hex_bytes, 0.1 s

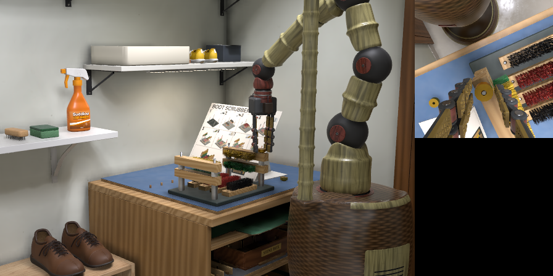R 199 366 1996, 0 100 0, -91 1 -42, 38. Base. Camera 541, 0 17 99, 100 -1 0

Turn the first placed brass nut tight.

8088037FA8018027DBDA0800800800
